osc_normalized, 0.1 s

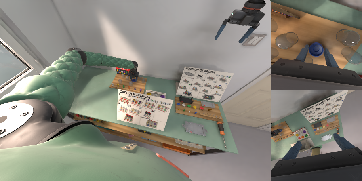R 851 -253 594, 0 0 -100, 0 -100 0, 110. L 847 341 33, 0 0 -100, 17 -99 0, 53. Base. Head 22 52. Camera 137 29 837, 56 23 -79, 37 -93 0

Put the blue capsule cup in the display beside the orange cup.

[0.002, 0.000, -0.001, 0.000, 0.000, 0.000, -1.00, 0.000, 0.000, 0.000, 0.000, 0.000, 0.000, 0.30, 0.000, 0.000, 0.000, 0.000, 0.000]
